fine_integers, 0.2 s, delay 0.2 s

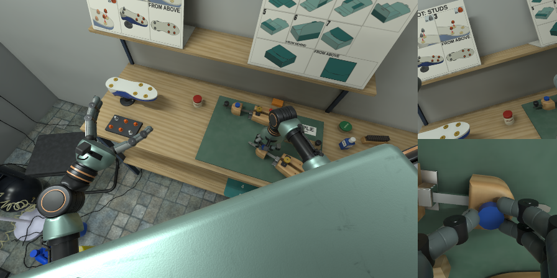R 390 -382 69, 0 0 -100, 71 71 0, 16, tips 0 -16 144, 12 17 145, -12 18 146. L 466 100 428, 71 -70 11, -65 -70 -31, 126, tips 0 75 145, 12 -74 147, -12 -74 147. Base. Camera 111 -20 863, 44 -15 -88, -33 -95 0
39032,-38170,6882,12031,28974,2,1552,0,-1551,14398,1152,1669,14529,-1151,1752,14591,46570,9957,42769,16213,-9861,20527,12610,0,7513,14545,1152,-7406,14654,-1152,-7406,14654,0,0,0

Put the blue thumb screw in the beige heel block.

38817,-37876,6395,24094,20215,-67,52,0,484,13441,1152,-30,13902,-1152,273,14075,46643,9906,42766,16226,-9862,20514,12610,0,7516,14544,1151,-7410,14652,-1151,-7410,14652,15,-12,3
